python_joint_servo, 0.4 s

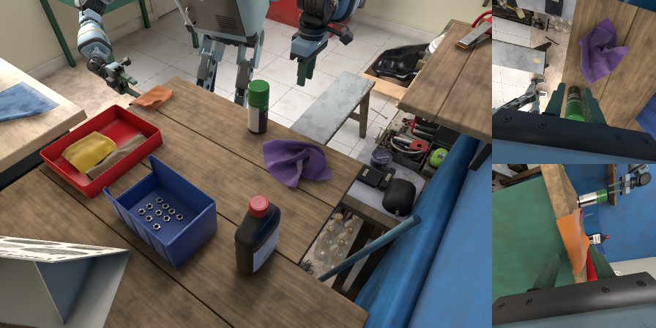R joints 58 55 -67 95 -12 38 -32, 463 -147 0, 26 96 -9, 3 8 100, 52. L joints 127 68 -85 83 92 -105 90, 509 500 234, 1 0 -100, 97 -26 1, 31. Torso joints 402. Base. Camera 1273 637 750, -61 -25 -75, -37 93 -1
right.servo_j([1.016, 0.957, -1.170, 1.658, -0.201, 0.660, -0.565])
right.gripper.move(0.052)
left.servo_j([2.217, 1.188, -1.479, 1.448, 1.605, -1.824, 1.574])
left.gripper.move(0.031)
torso.move(0.402)
base.move(0.000, 0.000, 0.000)

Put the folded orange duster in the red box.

right.servo_j([1.009, 0.947, -1.164, 1.654, -0.194, 0.661, -0.570])
